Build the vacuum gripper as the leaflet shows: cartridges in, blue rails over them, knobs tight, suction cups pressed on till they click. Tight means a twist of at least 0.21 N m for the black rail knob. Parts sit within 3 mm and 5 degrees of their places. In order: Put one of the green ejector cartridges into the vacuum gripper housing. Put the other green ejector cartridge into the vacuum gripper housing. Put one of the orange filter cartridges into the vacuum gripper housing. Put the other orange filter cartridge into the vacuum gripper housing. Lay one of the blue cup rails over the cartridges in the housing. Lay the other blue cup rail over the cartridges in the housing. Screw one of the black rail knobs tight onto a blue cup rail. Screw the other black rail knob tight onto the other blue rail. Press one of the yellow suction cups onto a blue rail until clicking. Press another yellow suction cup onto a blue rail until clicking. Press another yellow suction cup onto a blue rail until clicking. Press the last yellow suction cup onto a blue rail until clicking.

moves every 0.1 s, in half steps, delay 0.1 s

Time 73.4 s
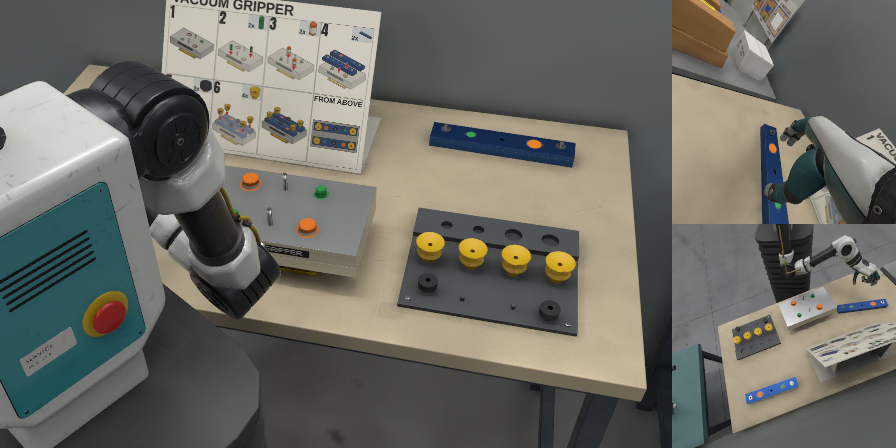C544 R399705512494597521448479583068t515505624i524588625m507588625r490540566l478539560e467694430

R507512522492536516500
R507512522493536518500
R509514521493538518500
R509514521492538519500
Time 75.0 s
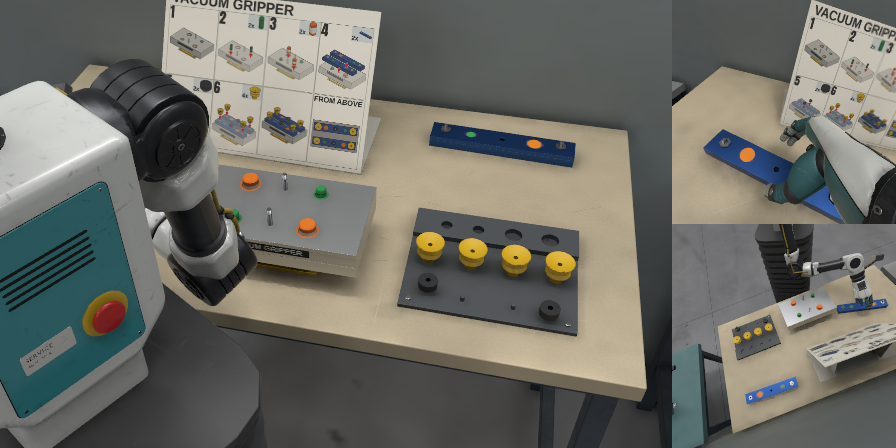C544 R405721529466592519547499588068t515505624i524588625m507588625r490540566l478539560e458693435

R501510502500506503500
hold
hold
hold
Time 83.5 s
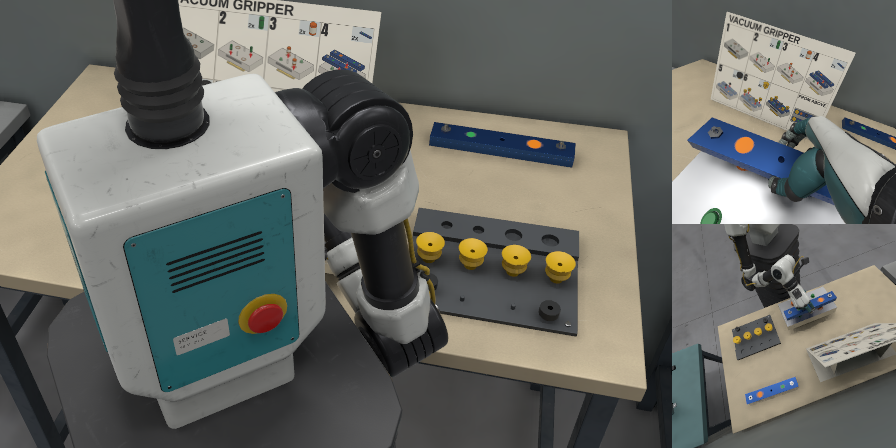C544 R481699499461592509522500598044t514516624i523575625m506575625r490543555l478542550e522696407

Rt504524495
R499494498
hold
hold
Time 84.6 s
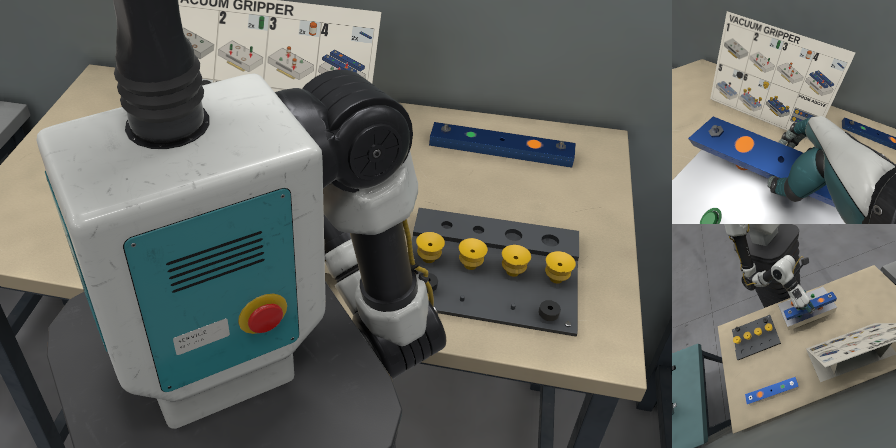C544 R481700499461592509522499598044t515516624i523575625m506575625r490543555l478542550e521697406

R498508497
R499506498
R497506500
R497506500
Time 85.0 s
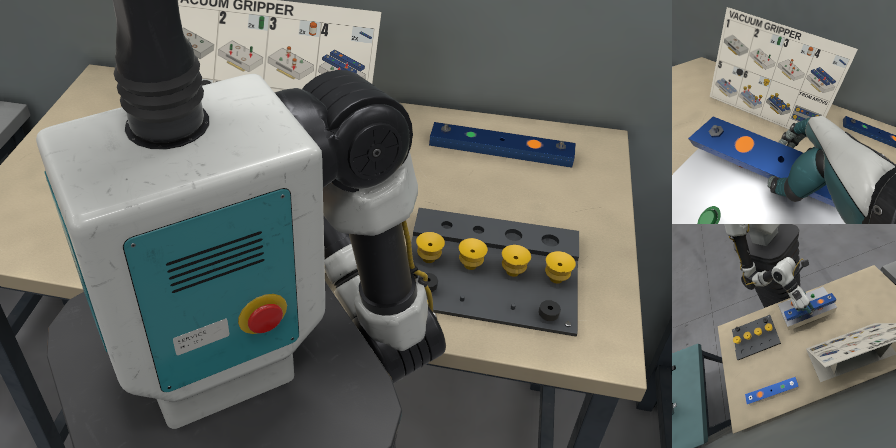C544 R480703499462592510522499598044t515516624i523575625m506575625r490543555l478542550e521697404

R499506498
R499506498
R499506498
R499506498
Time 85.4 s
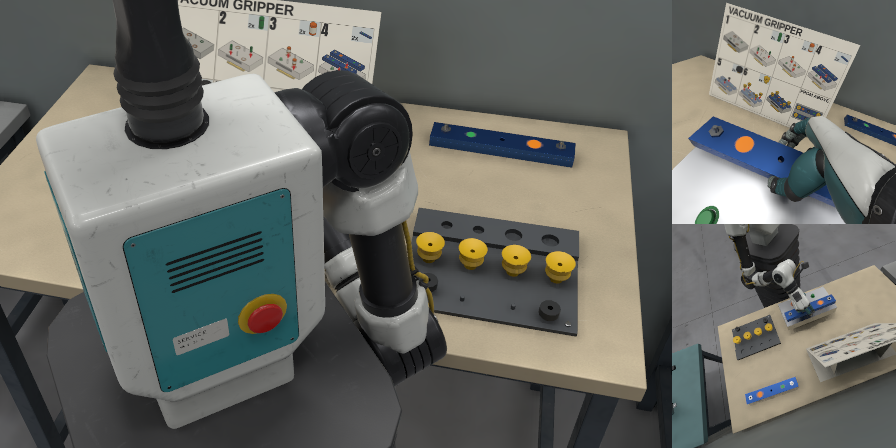C544 R480705499462592510522499598044t515516624i523575625m506575625r490543555l478542550e521697403

R499506498
R499506498
R498506497
R498508497
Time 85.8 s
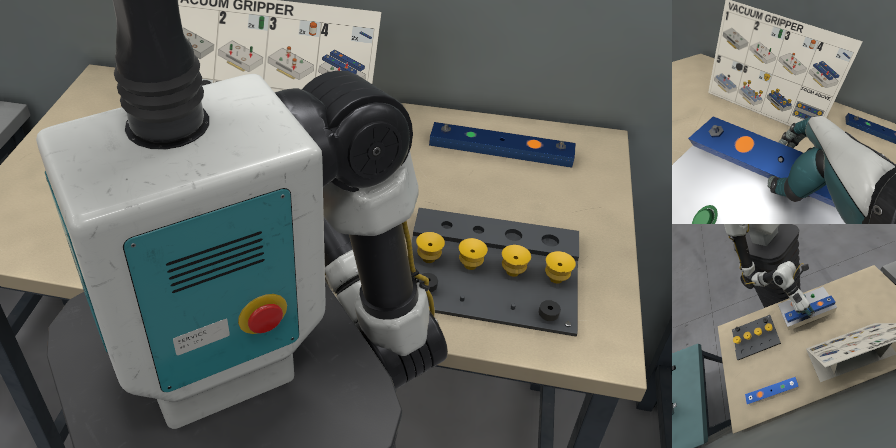C544 R480707499462592510522499598044t515516624i523575625m506575625r490543555l478542550e522697401

R497508500
R497506500t502524495
R499506498
R499506498
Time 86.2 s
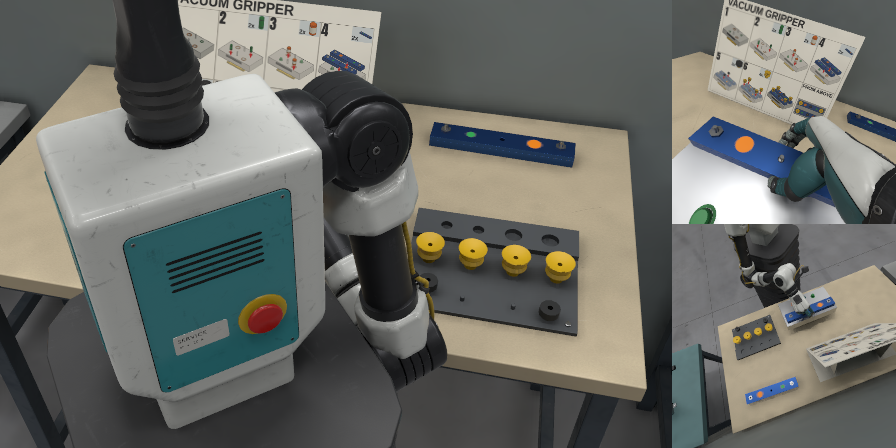C544 R480710499462592510522499598044t515516624i523575625m506575625r490543555l478542550e521697400

R499508498
R499494498
hold
hold
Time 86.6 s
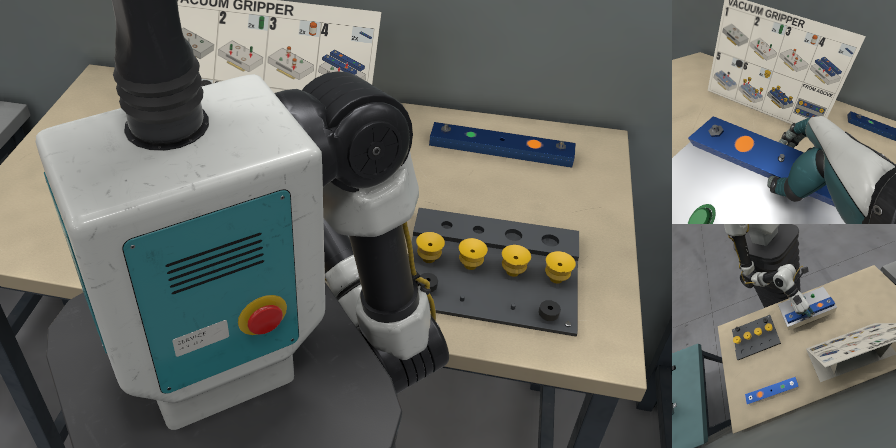C544 R480710499461592509521499598044t515516624i523575625m506575625r490543555l478542550e522696401

R497494500
hold
hold
R497498500t500515498i500493499m500493498
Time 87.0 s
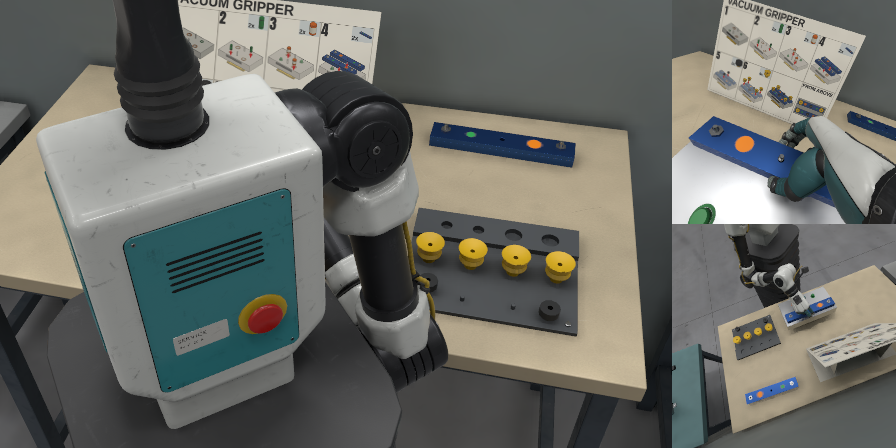C544 R480710499462592510522499598045t515515624i523575625m506575625r490543555l478542550e522697401

Rt500503500i500499500m500499500
Rt500498500i500502500m500502500
Rt500497500i500504500m500504500
Rt500493500i500508500m500508500r500499501l500499501
Rr500499502l501497503
Rt500497500r500499505l500499504
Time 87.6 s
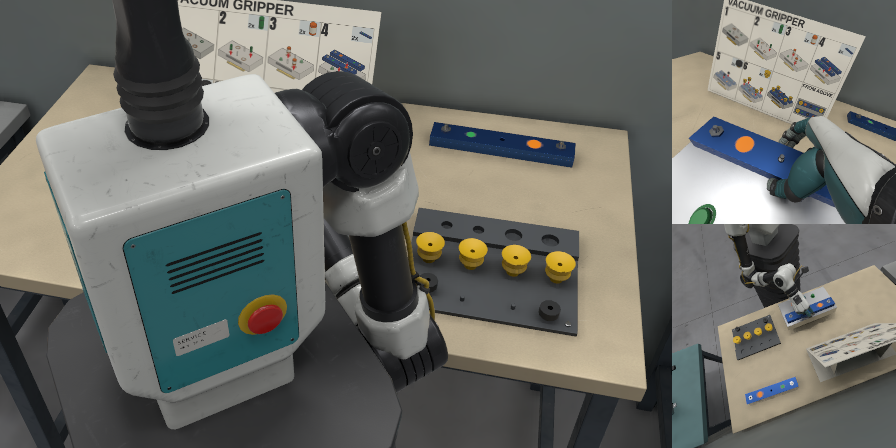C544 R480710499461592510522499598057t515510625i523582625m506582625r490542556l478541551e522697401

Ri501501500r500499504l500499503
Rt500501500r500499506l501500506
Rr500499505
Rr500499504l501500504
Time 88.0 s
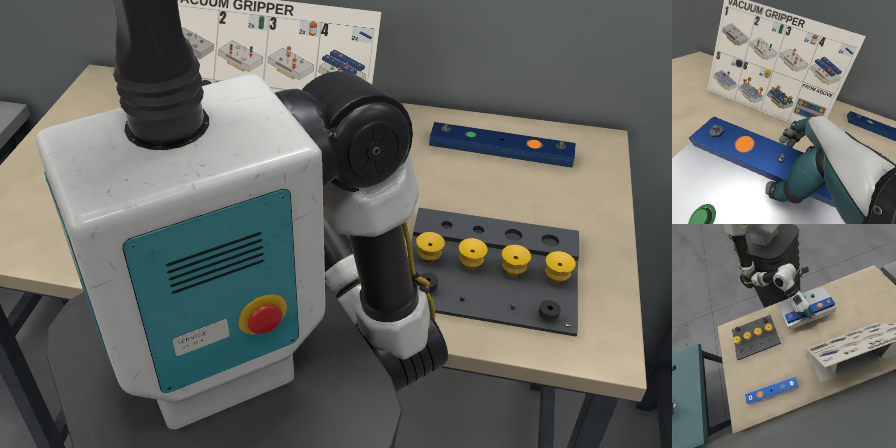C544 R480710499462592510522499598061t515509625i524584625m506584625r490541563l479539557e522697401

Rr500500502
R497488500
R499470498r500500501
R498444501t500496500i500504500m500504500
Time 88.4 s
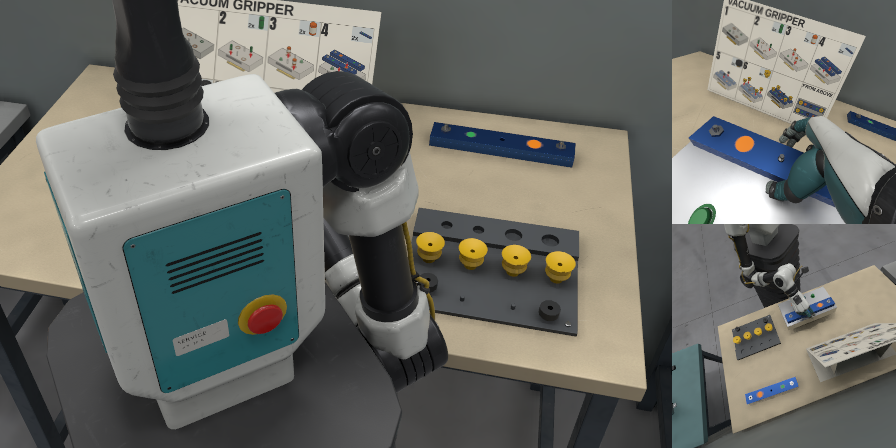C544 R480709499462592510522499598060t515509625i524584625m506584625r490540566l479539560e522697401

R498420507500498497500
R501404522501496494500
R510402545499492486500
R522416569497488480500
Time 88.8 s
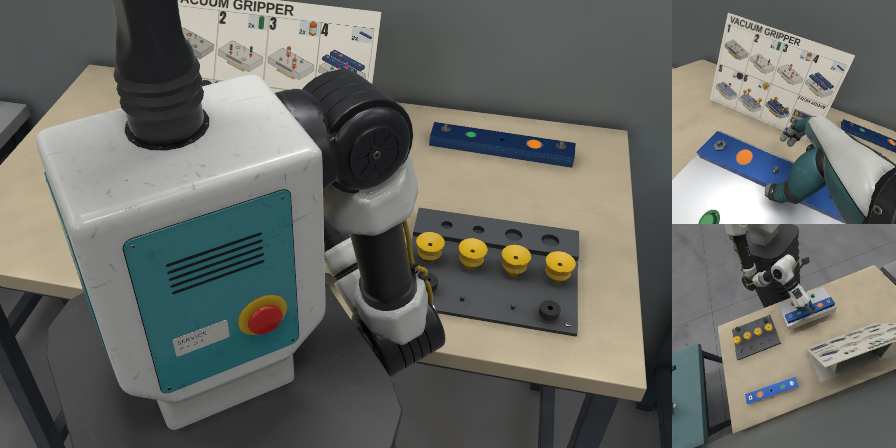C544 R481694501463593509520498598068t515505625i524588626m506588625r490540566l479539560e523695416

R535438589498486474500
R552462597496488472500
R563480595496490472500
R572490591496494475500
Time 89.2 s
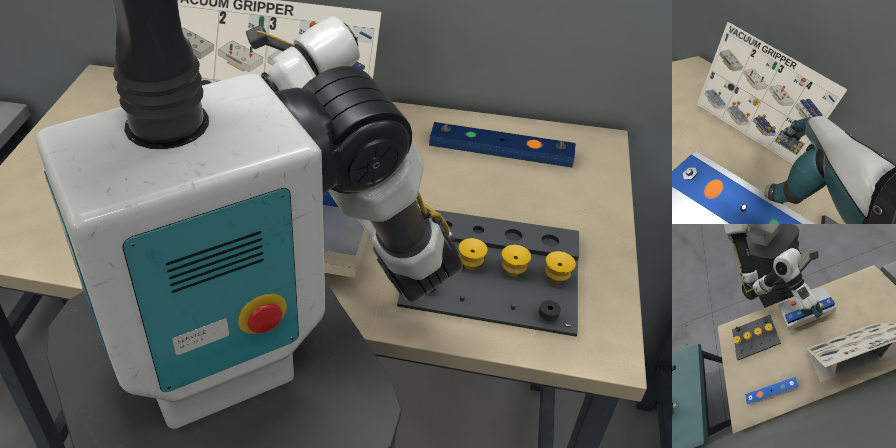C544 R490684518479598504511498599068t515505625i524588625m506588625r490540566l479539560e533685439

R577496584497496477500
R584498579499498478500
R589502573500498480500
R594504567499500483500
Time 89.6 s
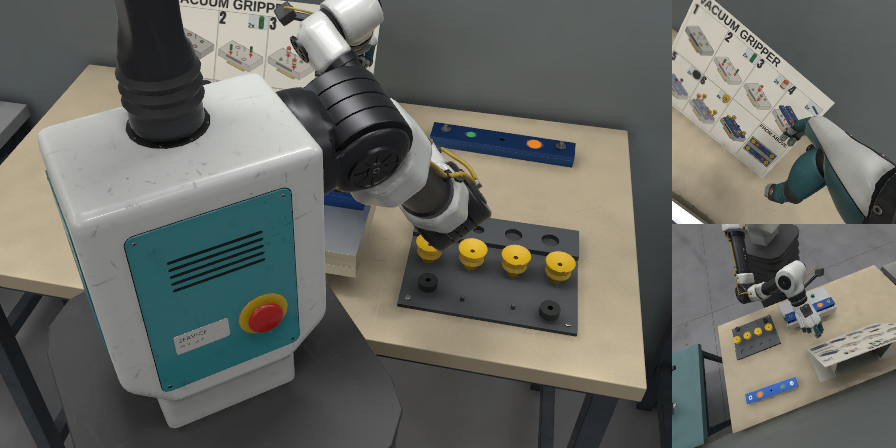C544 R506683535494600501508499600068t515505625i524588625m506588625r490540566l479539560e542674449

R599504563499502483500
R602504558499504486500
R605506551499506486500
R607510544499506486500
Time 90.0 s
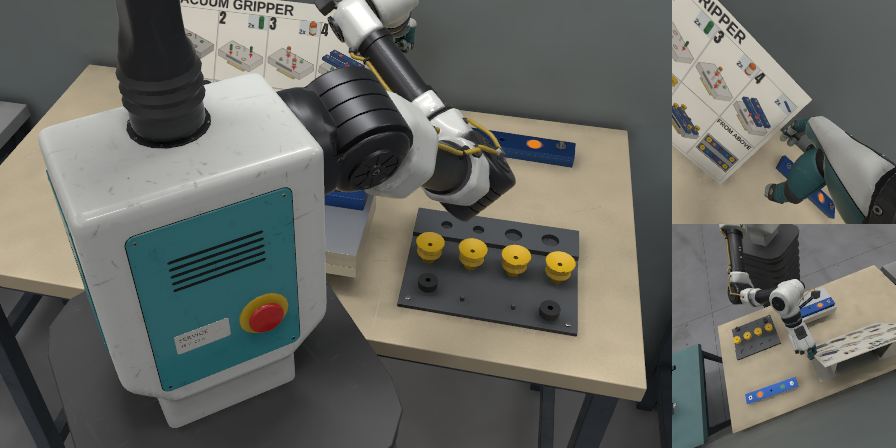C544 R526685547504600499509500600068t515505625i524588625m506588625r490540566l479539560e549666453

R609512537500506487500
R610516532500508487500
R612520525499510488500
R610528519500510490500
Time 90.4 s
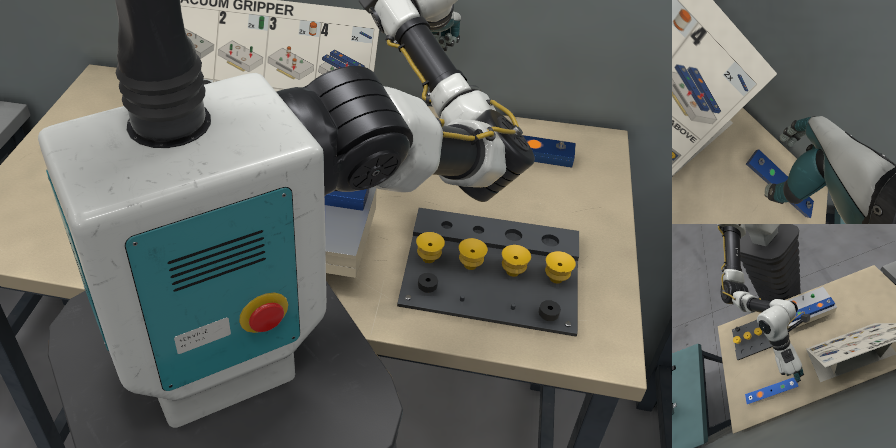C544 R549688554513599498514500599068t515505625i524588625m506588625r490540566l479539560e553660454

R608538513501510492500
R603552506501510492500
R591568501500510493500
R578584496501508494500
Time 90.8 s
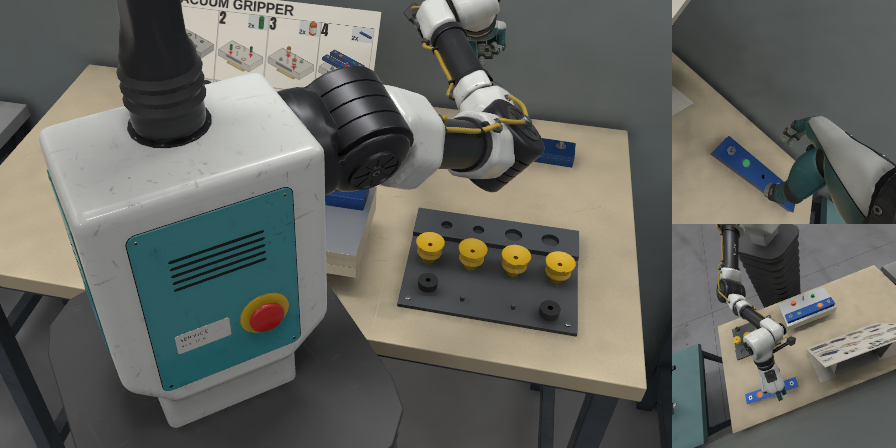C544 R570697557518598496521500598068t515505625i524588625m506588625r490540566l479539560e554658455

R559598495501506494500
R538600494500504497500
R519590495500504497500
R505566496
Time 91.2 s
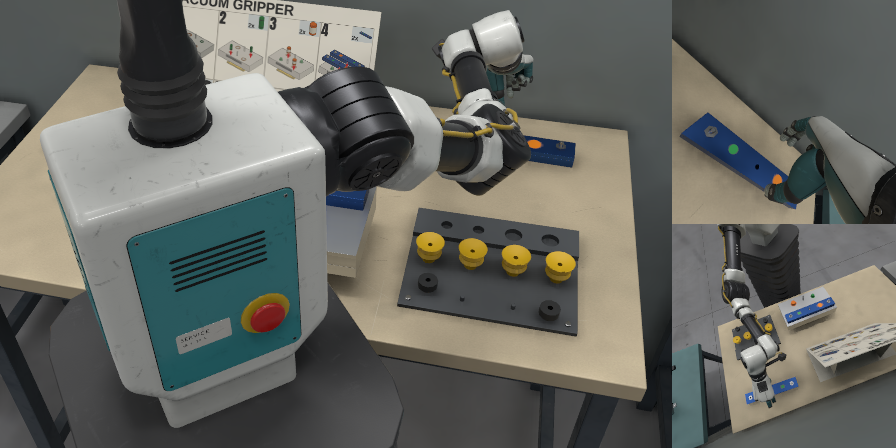C544 R582715557519598495525500597068t515505625i524588625m506588625r490540566l479539560e547662457

R498536497
R495514496
hold
hold
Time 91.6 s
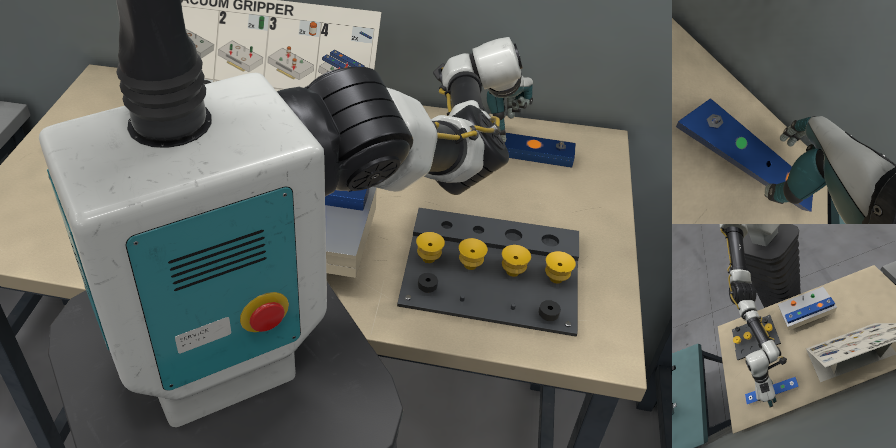C544 R582723557520598495525500597068t515505625i524588625m506588625r490540566l479539560e544663459

hold
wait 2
R498494494
R500494493
hold
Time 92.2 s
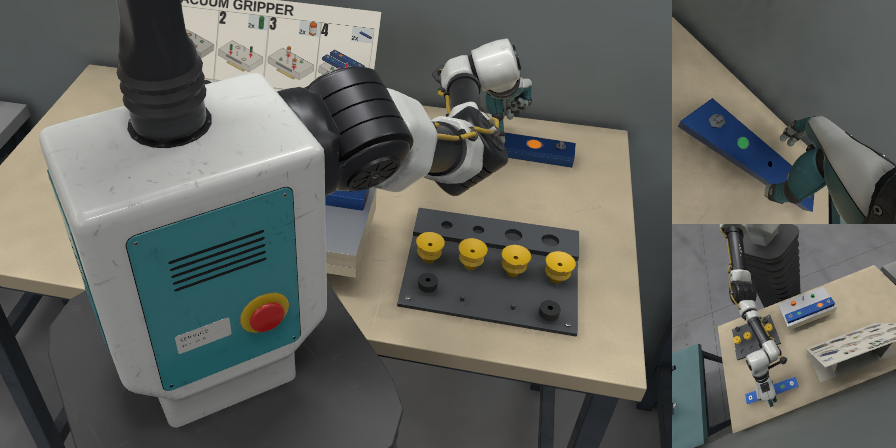C544 R582723556520598495525500597068t515505625i524588625m506588625r490540566l479539560e545664458

hold
hold
R499512496
R502530496t500504500i500495500m500495500
R501542494
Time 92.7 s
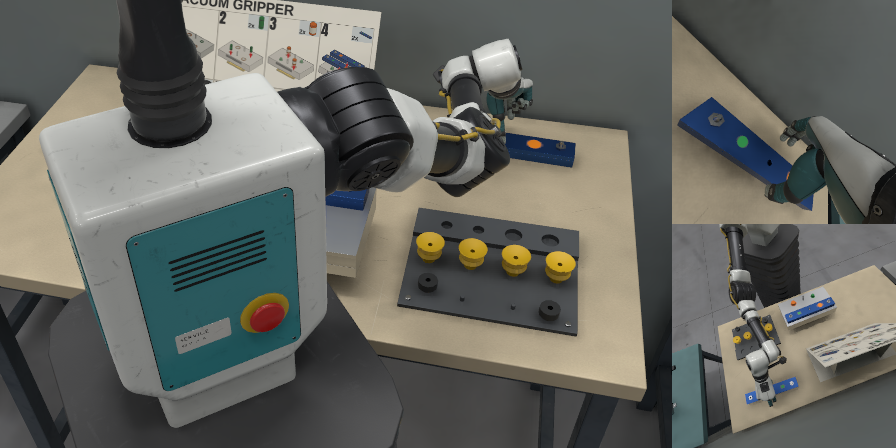C544 R582725556520598495526500597068t515505625i524588625m506588625r490540566l479539560e543664459

R499536496500500500500t500504500i500495500m500495500
R496524495t500504500i500495500m500495500
R496510495i500495500m500495500
Rt500504500i500495500m500495500
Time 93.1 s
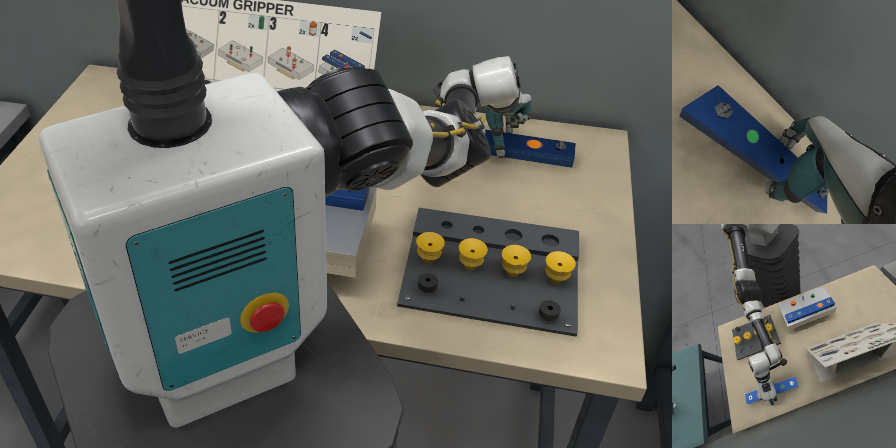C544 R583732556520598495526500597055t515510625i524581626m506581625r490540566l479539560e538663463

Rt500504500i500495500m500495500
Rt500504500i500495500m500495500
Rt500504500i500499500m500499500
Ri499497499m500498499
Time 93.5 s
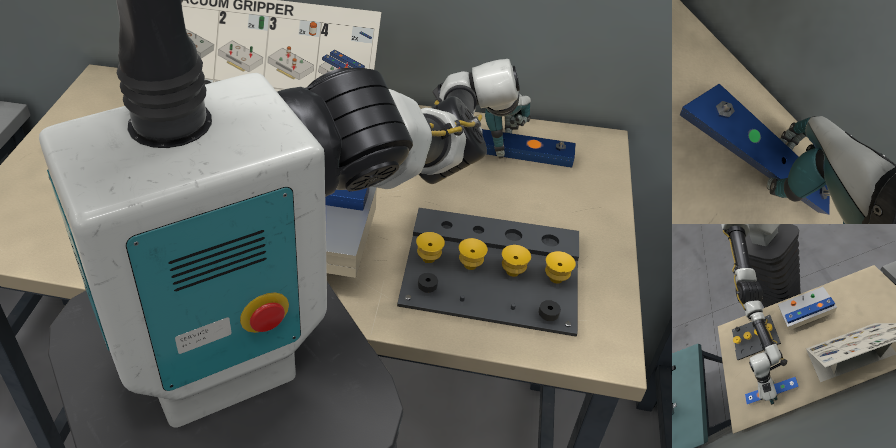C544 R583732556520598495526500597047t515514625i524576625m506576625r490540566l479539560e538663463

Rt501513498i499493499m500494498r500500498l500500498
Rt501521496i499489498m500489497r500500497
Rt502523495i499488498m500488497r500500497l501500497
Rt502523495i499486497m500487496r500500497
Rr500500497l501500498
Ri499486498m499487497r500500497l500500498
Rt501523495r500500497l500500498
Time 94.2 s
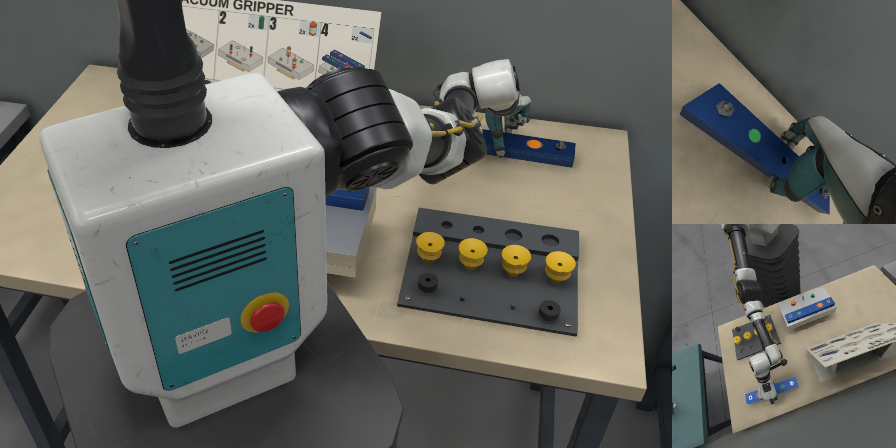C544 R583732556520598495526500597044t515516624i524575625m507575625r490540561l479539556e538663463

hold
Rr500501497l500501498
hold
R497492492
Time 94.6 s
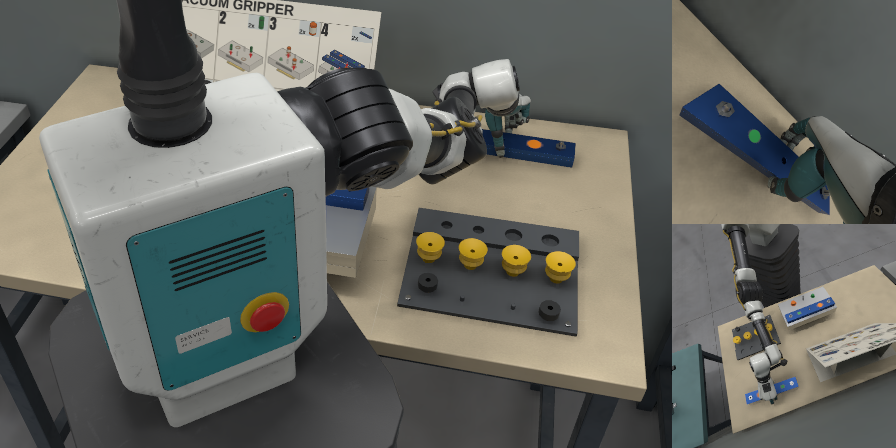C544 R583732556520598495526500597044t515515624i524575626m506575625r490541558l479540553e538663463

Ri499487497r500501499l500501498
hold
hold
R498480494r499501499
R498468491
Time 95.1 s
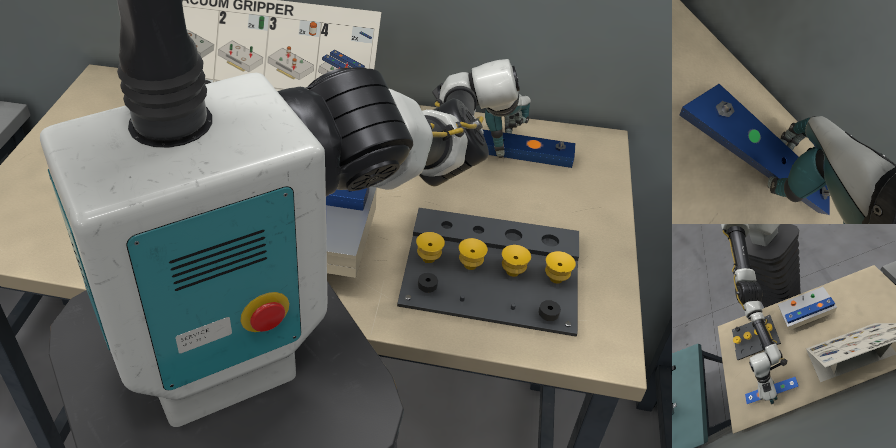C544 R583732556520598495526500597044t515515624i524575625m506575625r490541557l478541551e539663462

R494454482
R487448470
R480444460
R477446457
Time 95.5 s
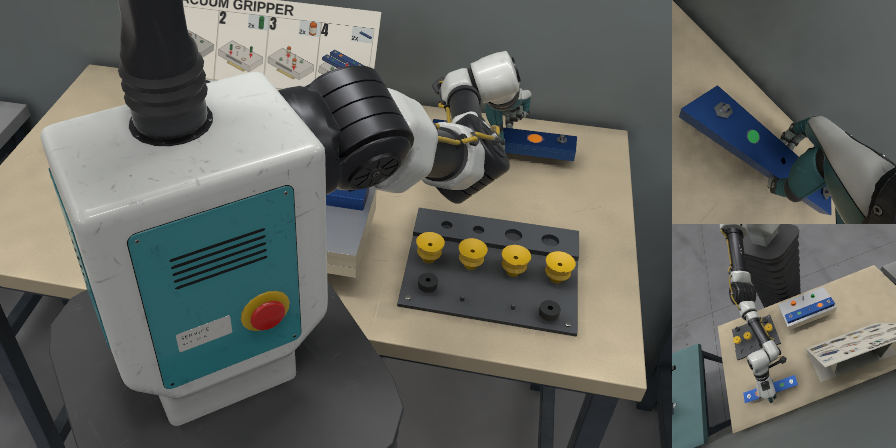C544 R581726553520598495526500597044t515515624i524575625m506575626r490542556l478541551e550666451

R475448454
R478460459
R486474475
hold
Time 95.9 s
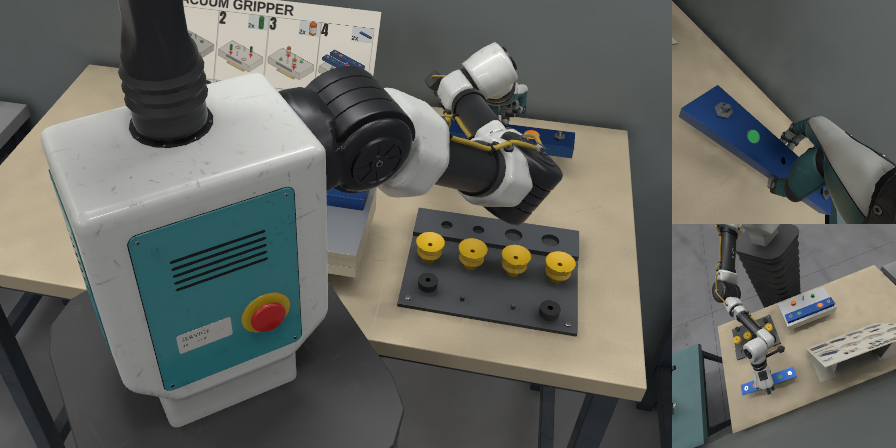C544 R577719545521598495525499597044t515515624i524574625m506575625r490542556l478541551e562662442

hold
hold
hold
hold
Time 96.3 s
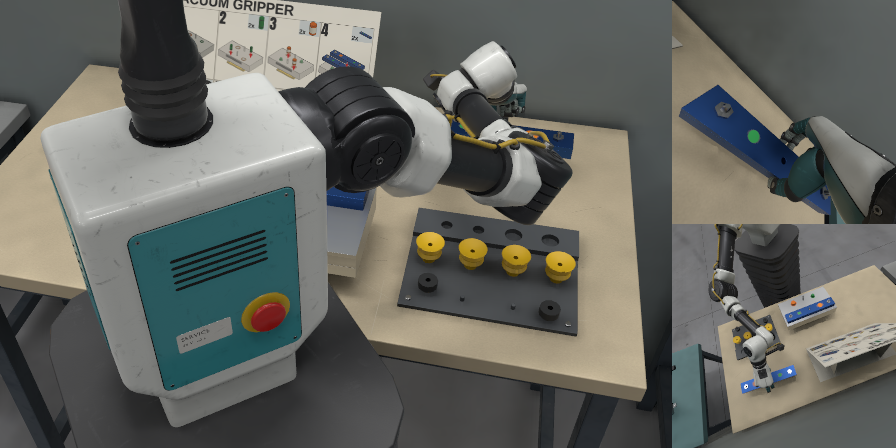C544 R577718545520598495526500597044t515515624i524574625m506575626r490542556l478541551e562662442

hold
R500492500
hold
hold
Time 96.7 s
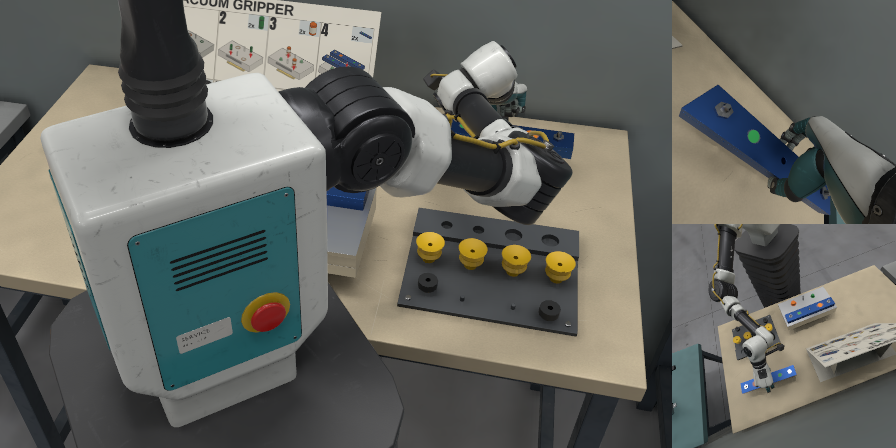C544 R577718545520598495526500597044t515515624i524574625m506575626r490542556l478541551e561662443

hold
hold
B500506497
B500519491
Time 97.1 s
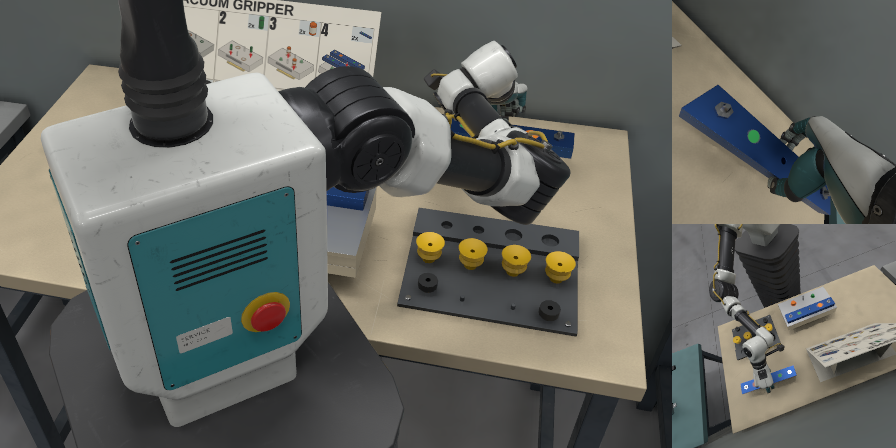C544 R577719545520598495526500597044t515515624i524574625m506575626r490542556l478541551e561662442

B500534484
B501547478
B501557474
B502562471
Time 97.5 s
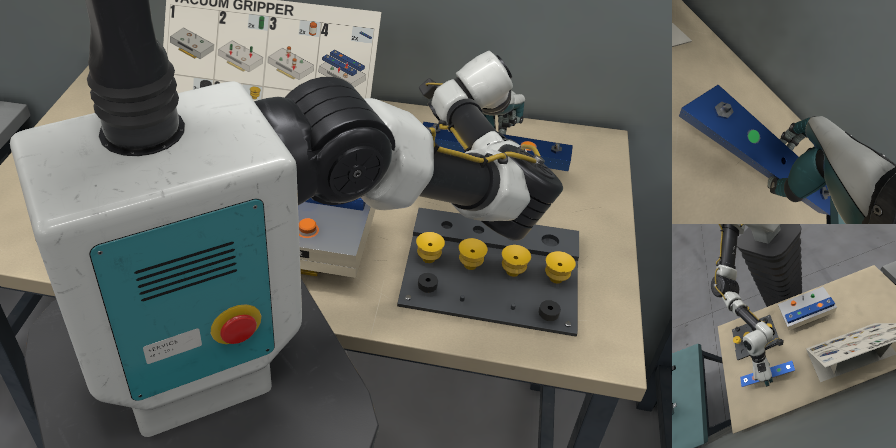C544 R570718530520598494531500595044t515515624i524574625m506575626r490542556l478541551e549662428

B502564470
B502563470
B501557473
B501548477
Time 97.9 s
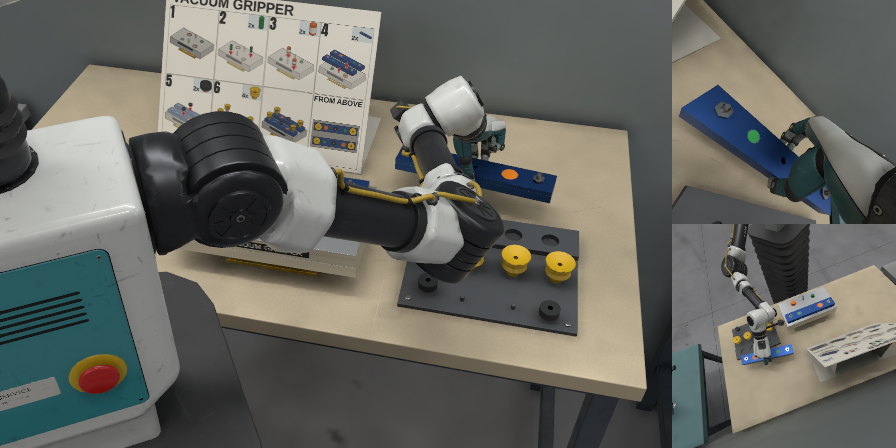C544 R560718512519598492538500592044t515515624i524574625m506575626r490542556l478541551e529662411

B500536483
B500521490
hold
hold
